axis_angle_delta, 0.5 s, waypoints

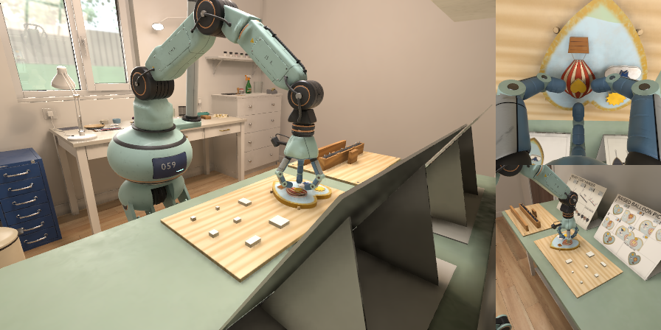R 570 110 44, -1 0 -100, 48 88 0, 39, tips 0 -27 133, 24 14 134, -24 14 134. Base. Camera 946 -482 335, -66 68 -32, 71 70 1

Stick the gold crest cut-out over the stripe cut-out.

position: 0.0 0.0 9.7; rotation: -0.08 0.99 0.14 0.1; gripper: 6.0; thumb: 0.0 -1.1 0.6; index: 0.9 0.6 0.5; middle: -0.9 0.6 0.5
